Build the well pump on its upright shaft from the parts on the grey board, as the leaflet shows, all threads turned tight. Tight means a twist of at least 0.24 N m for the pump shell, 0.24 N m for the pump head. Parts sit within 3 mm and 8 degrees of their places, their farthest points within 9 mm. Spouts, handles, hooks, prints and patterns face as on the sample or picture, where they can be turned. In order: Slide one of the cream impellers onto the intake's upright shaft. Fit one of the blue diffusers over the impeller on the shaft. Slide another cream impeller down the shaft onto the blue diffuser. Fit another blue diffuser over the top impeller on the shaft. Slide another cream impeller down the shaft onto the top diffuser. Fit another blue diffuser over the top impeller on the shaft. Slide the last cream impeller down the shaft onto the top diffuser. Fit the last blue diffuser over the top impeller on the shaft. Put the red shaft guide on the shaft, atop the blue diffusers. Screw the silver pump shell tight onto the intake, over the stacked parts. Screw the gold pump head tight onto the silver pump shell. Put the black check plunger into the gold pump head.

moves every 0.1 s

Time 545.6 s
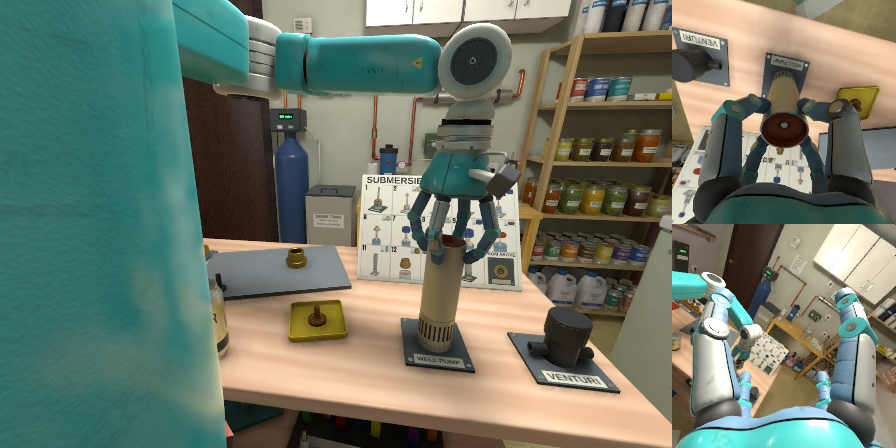C519 R563427265479507598595525518126t500427623i572500623m500572623r428500623e595491202 L538537333500600499434499425042t500528623i527500623m500472623r472500622e470478359 E560519

L499498500500504500500
L499498500500503500500
L499498501500503500500
L499498501500504500500
L499498500501504500500
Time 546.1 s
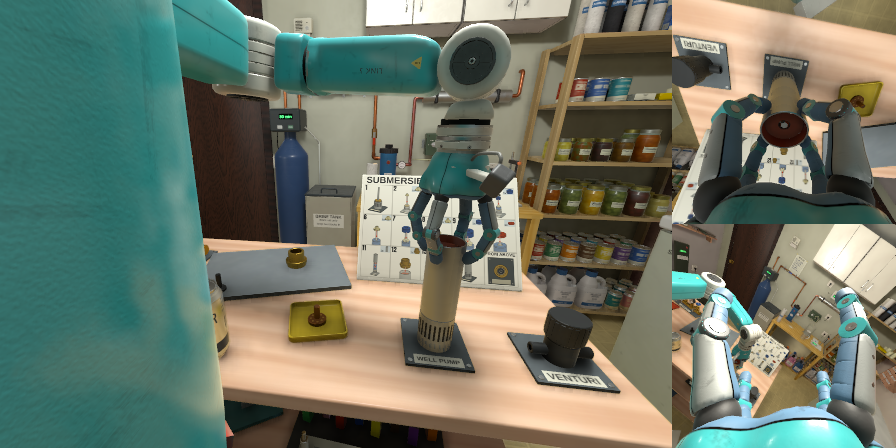C519 R563427265479507598595525518126t500427623i572500623m500572623r428500623e594491202 L537537333500600499430499428042t500528623i527500623m500472623r472500622e470478359 E560519

L499499500500499500500
hold
hold
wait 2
L499499500500502500500
L499499500500504500500
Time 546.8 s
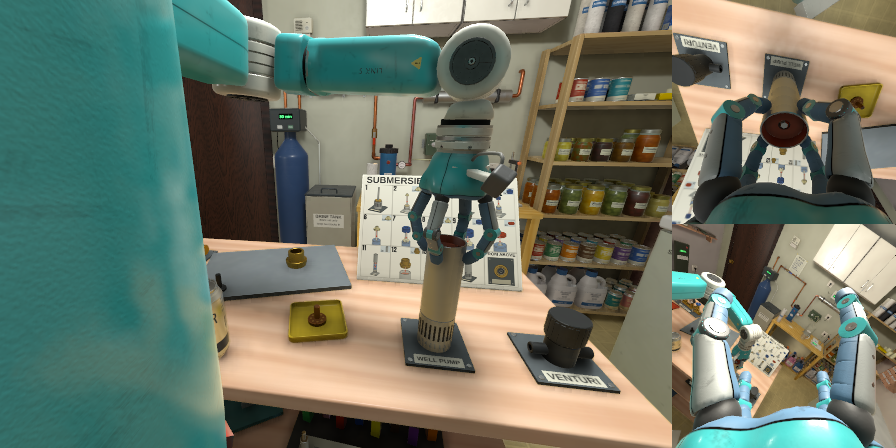C519 R563427265479507598595525518126t500427623i572500623m500572623r428500623e595491202 L537537333500600499431499428042t500528623i527500623m500472623r472500622e469478359 E560519

L499498500500504500500
L499499500500504500500
hold
hold
L499498500500501500500t500486495i480501492m499520492r519501493
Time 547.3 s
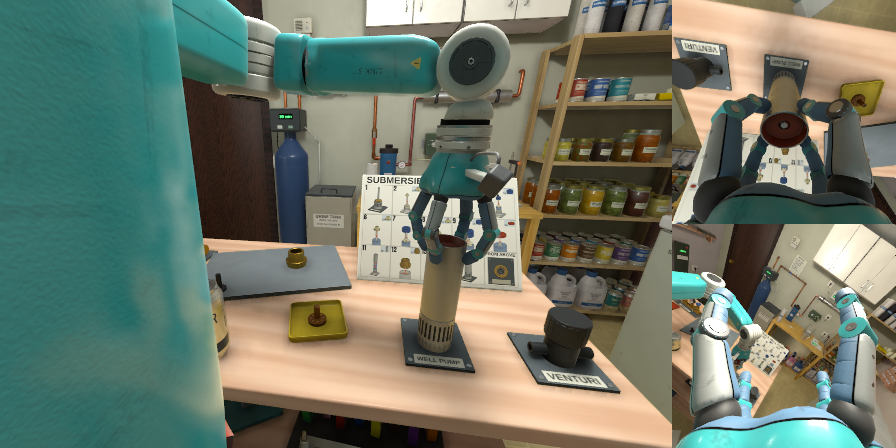C519 R563427265479507598595525518126t500427623i572500623m500572623r428500623e595491202 L538537333500600499429500430042t500528623i527500623m500472623r472500622e469478359 E560519

L499497500500500500500t500495498i493500498m500507498r507500498
L499497500500500500500t500501500i501500500m500499500r499500500
L499496500t500502500i502500500m500498500r498500500
L499494500t500503500i502500500m500497500r497500500
L500491499t500504500i503500500m500496500r496500500
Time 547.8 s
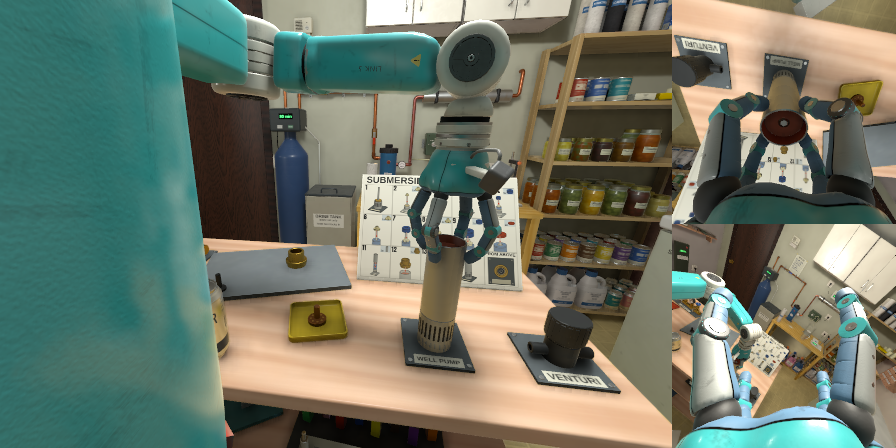C519 R563427265479507598595525518126t500427623i572500623m500572623r428500623e594491201 L537536334500600499430500429047t500531623i530500623m500470623r470500623e469478358 E560519

L500483499t500508500i509500500m500492500r493500500
L498476500500499500500t500499500i501500500m500499500r501500500
L492475506500493500500t500498500m500502500r502500500
L486478513500484501500t500496500
L478489521500472500500m500502500
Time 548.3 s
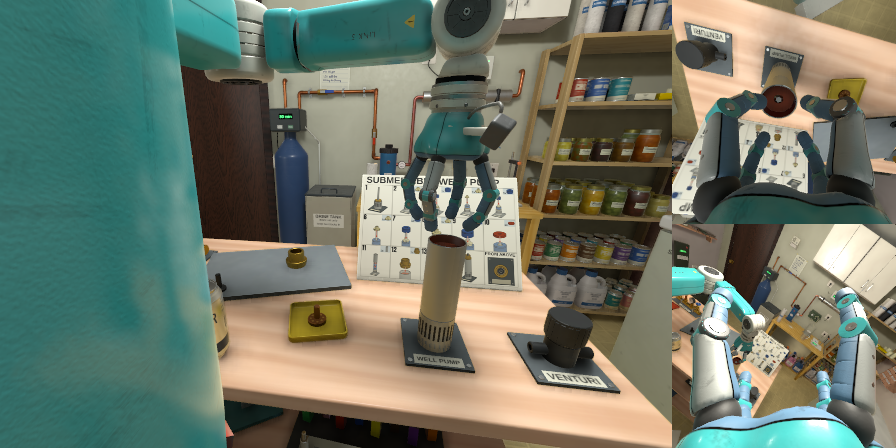C519 R563427265479507598595525518126t500427623i572500623m500572623r428500623e594491202 L534526336500600499438499421051t500532623i533500623m500468623r468500623e465472359 E560519

L471502528500461500500
L470509529500455500500
L472511526501452500500
L474512524501451500500
L475512523500452500500
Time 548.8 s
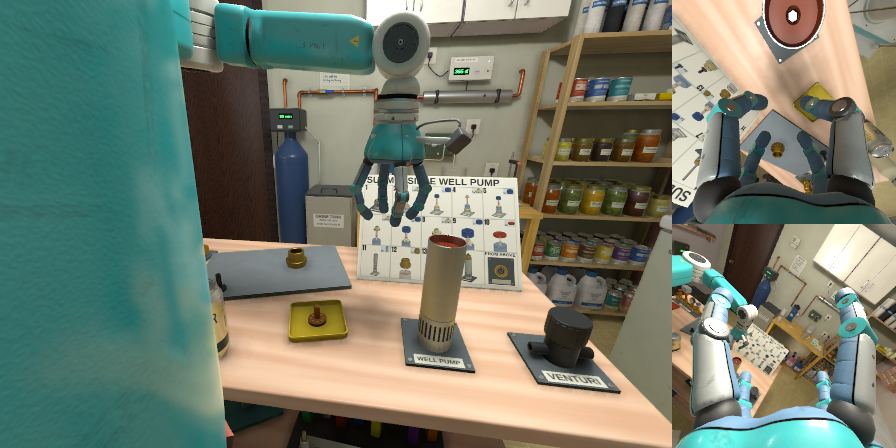C519 R563427265479507598595525518126t500427623i572500623m500572623r428500623e595491201 L520530351500600500518500402050t500532623i532500623m500468623r469500623e448469358 E560519

L476511523500452500500
L478510522501451500500e484493496
L478510520501451500500e485491495
L478511520501452500500
L478510521500452500500
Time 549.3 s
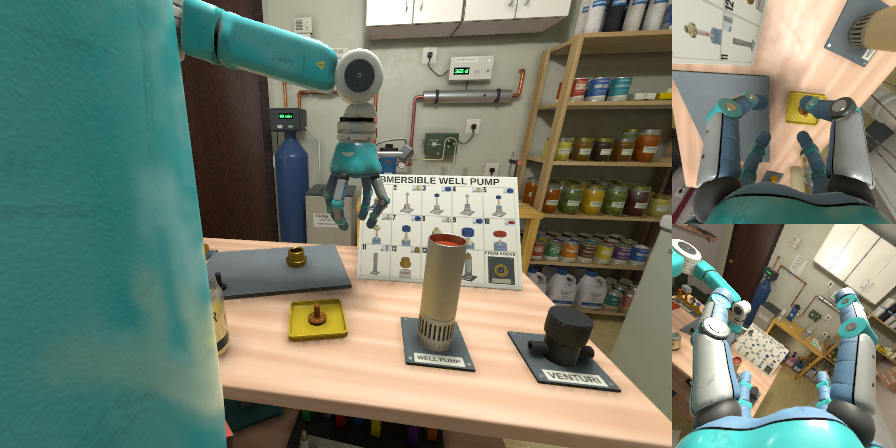C519 R563427265479507598595525518126t500427623i572500623m500572623r428500623e595491202 L507537363500600500590500456050t500531623i532500623m500468623r469500623e438465356 E560519

L477510522500451500500
L477511521501451500500
L477511522501452500500
L476511523501452500500
L474512524501452500500
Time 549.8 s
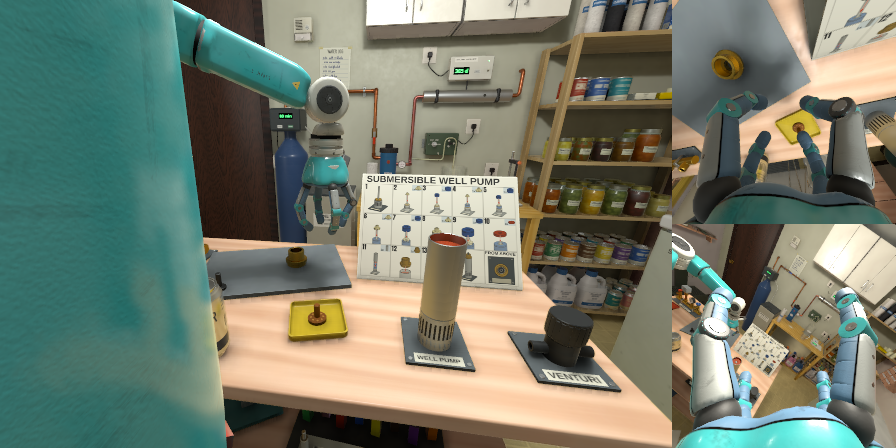C518 R560426272479507598595525518126t500427623i572500623m500572623r428500623e593490209 L493543383500600500589500546050t500531623i532500623m500468623r469500623e429462360 E560519

L472514526501451500500
L471516528501453500500
L472520526501461500500
L475522523500470500500
L484520514500484500500
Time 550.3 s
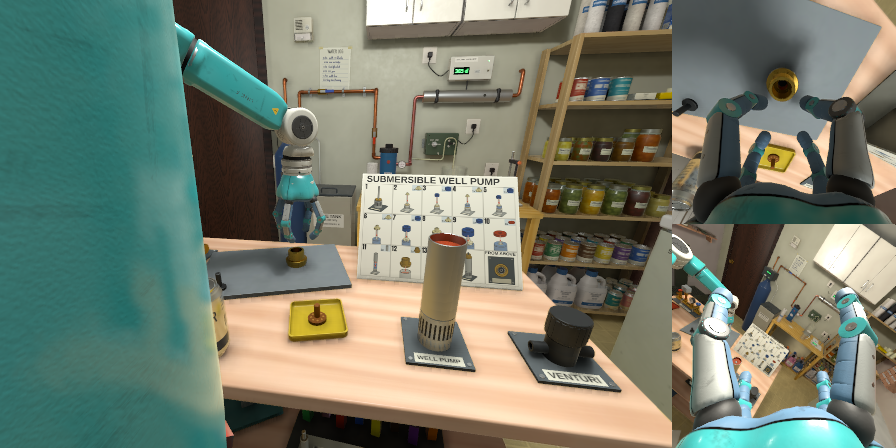C518 R560426272479507598595525518126t500427623i572500623m500572623r428500623e593490209 L478553398500600500529500596050t500531623i532500623m500468623r469500623e427464360 E560519

L493515507
L497507502
L499501500500500500500
hold
hold
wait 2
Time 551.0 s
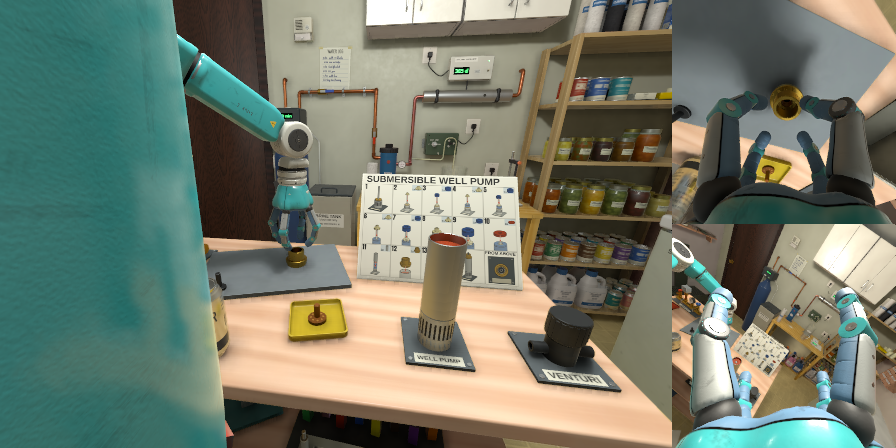C518 R560426272479507598595525518126t500427623i572500623m500572623r428500623e593490209 L476558400500600500525500597050t500531623i532500623m500468623r469500623e428467361 E560519

hold
L501499499
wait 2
L499498500
hold
L499501501
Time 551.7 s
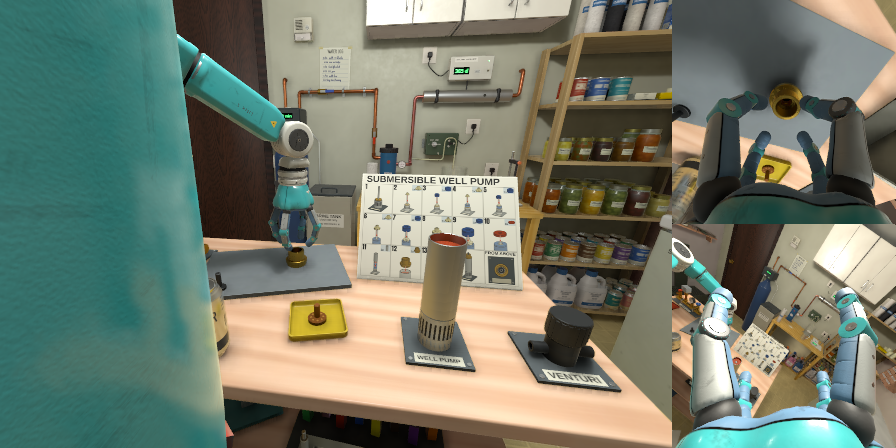C518 R560426272479507598595525518126t500427623i572500623m500572623r428500623e593490209 L476558400500600500525500597050t500531623i532500623m500468623r469500623e428467361 E560519

L500507502
L500512503t500495500i495500500m500505500r504500500
L499513503501500500500
L499511501t500495500i495500500m500505500r504500500
L500508500t500495500i494500500m500505500r504500500
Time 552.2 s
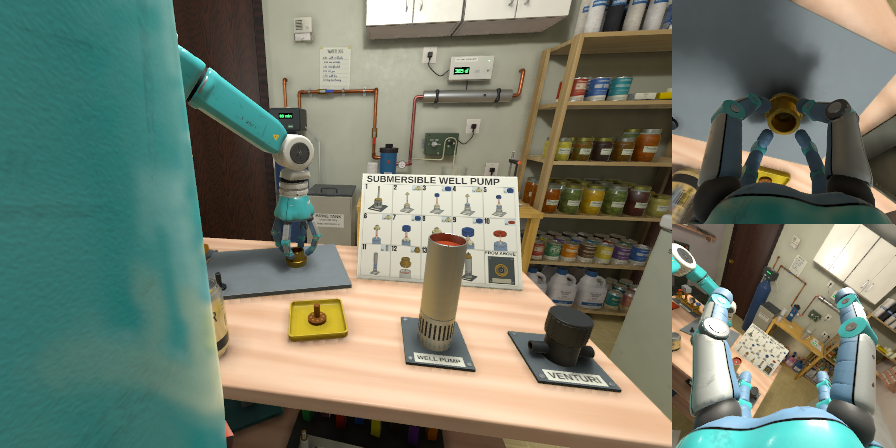C518 R560426272479507598595525518126t500427623i572500623m500572623r428500623e593490209 L476564401500600500525500597040t500526623i527500623m500473623r472500623e430471362 E560519

L500504500500501500500t500495500i495500500m500505500r504500500
Lt500495500i494500500m500505500r504500500
L499499500t500495500i494500500m500505500r504500500
Lt500501500i497500500m500500499r504500500
Lt500501499i500500499m500500499r504500500
Lt500494498i491500497m500508497r506500498
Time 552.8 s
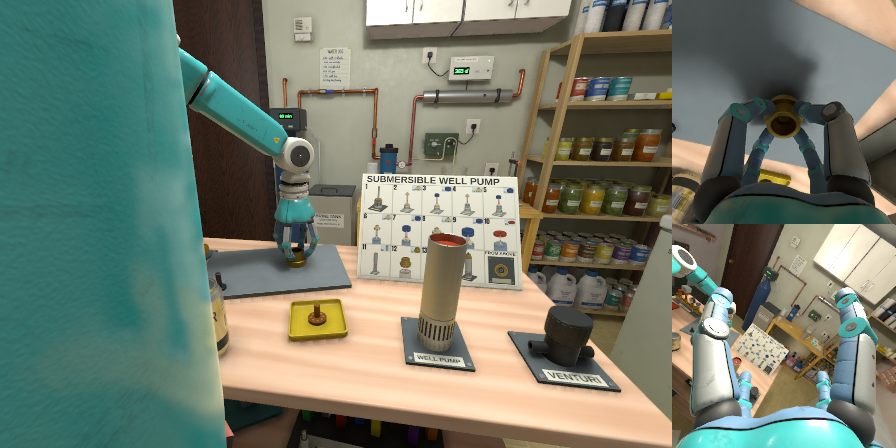C518 R560426272479507598595525518126t500427623i572500623m500572623r428500623e593490209 L476565401500600500526500597034t500523623i523500624m500476623r477500623e430472362 E560519

Lt500486494i480500491m500520492r517500492
L500495499t500484493i476500488m500523489r520500489
L500487499i478500489m500522490r520500490
L504476496500498500500t500484493i477500488m500523489r521500490
L512467489500496500500t500483492i474500486m500525487r523500488
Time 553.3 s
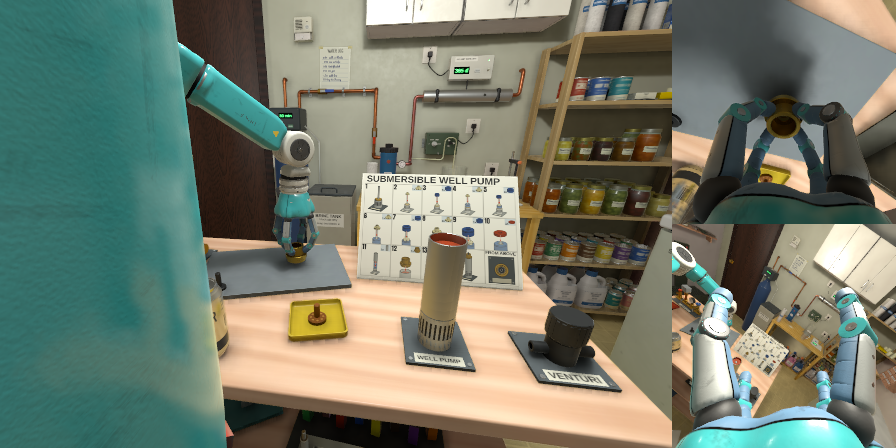C518 R560426272479507598595525518126t500427623i572500623m500572623r428500623e593490209 L477561400500600500525500597029t500521623i521500623m500478623r478500622e429469361 E560519

L521463481501493500500t500481490i472500484m500528485r525500486
L529466473501489500500t500480489i471500482m500529483r526500484
L534470468500486499500r526500485e506491501
L536472467500484499500e510495503
L536473467500482500500e512499504
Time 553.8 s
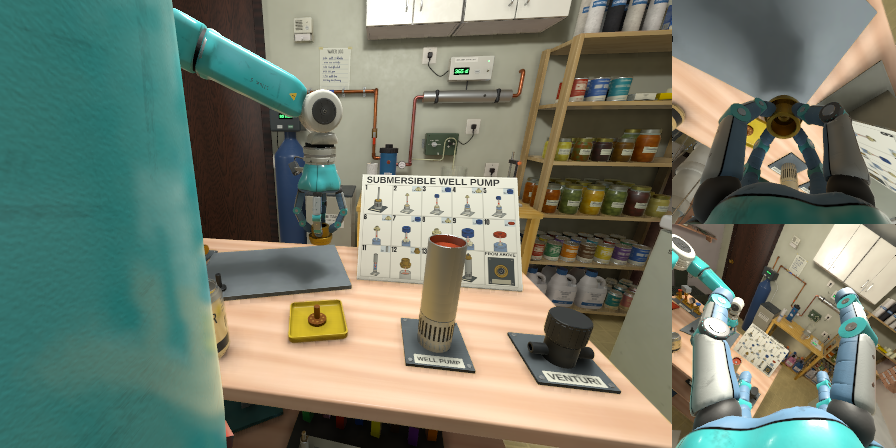C519 R563427265479507598595525518126t500427623i572500623m500572623r428500623e595491201 L493546380500600501507499600029t500520623i521500623m500478623r479500622e433464354 E560519

L535474466500481500500e515502505
L535474467500481500500e519503506
L534475468500481499500e522503506
L534475468500481499500
L535474467500481500500
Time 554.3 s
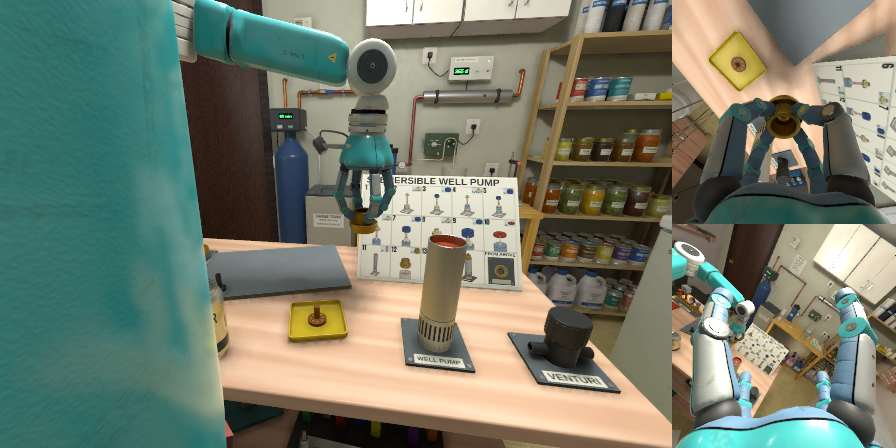C519 R563427265479507598595525518126t500427623i572500623m500572623r428500623e595491201 L513533362500600501472499596029t500520623i521500623m500478623r479500622e443466357 E560519

L536473466500481500500
L536474466500481499500
L535474466500483499500
L535476465500485500500
L533484468500488500500
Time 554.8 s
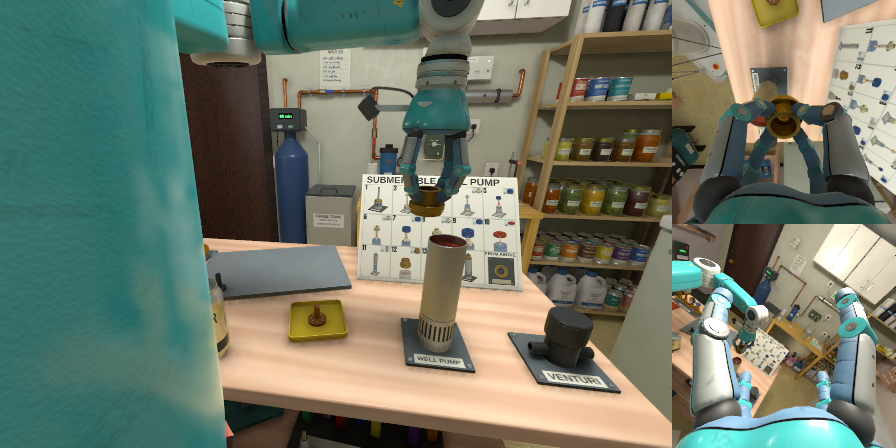C519 R563427265479507598595525518126t500427623i572500623m500572623r428500623e595491201 L534519342499600500439499580029t500520623i521500623m500478623r479500622e465467359 E560519

L528497473500491499500
L519508481500495499500e524504496
L509513490500498500500
L502511496
L500504499
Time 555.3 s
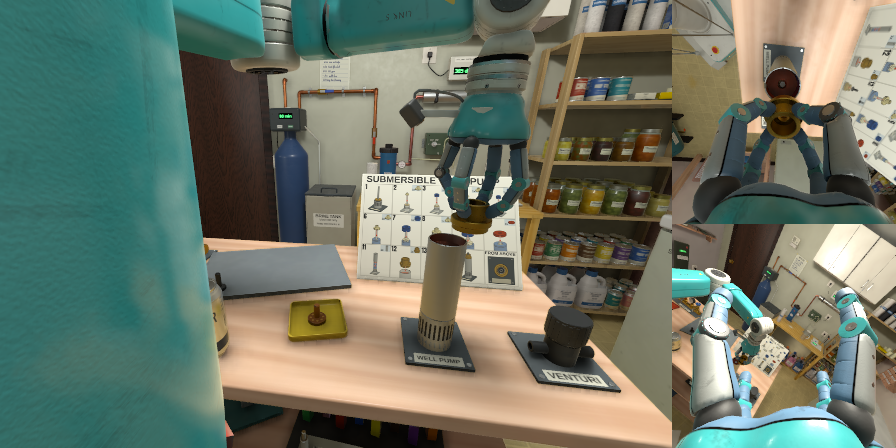C519 R563427265479507598595525518126t500427623i572500623m500572623r428500623e594491202 L544523333499600500432499574029t500520623i521500623m500478623r479500622e476470357 E560519

hold
hold
hold
L497498499500499500500
L495498499500497500500
L494498499500496500500
